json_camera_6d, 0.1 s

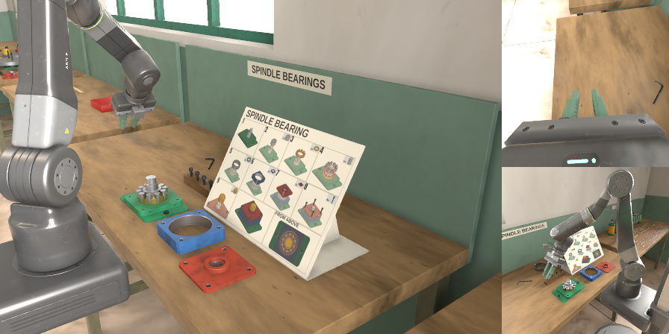R -358 -127 1359, -36 52 77, 83 -21 52, 24. Base. Camera 576, -2 -93 -37
{"arm": {"position": [-0.358, -0.127, 1.359], "rotation": [-0.436, -0.825, 0.359, 0.826, -0.208, 0.524], "gripper": 0.024}, "base": [0.000, 0.000, 0.000]}

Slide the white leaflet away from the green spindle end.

{"arm": {"position": [-0.357, -0.132, 1.357], "rotation": [-0.433, -0.826, 0.361, 0.828, -0.207, 0.521], "gripper": 0.024}, "base": [0.000, 0.000, 0.000]}
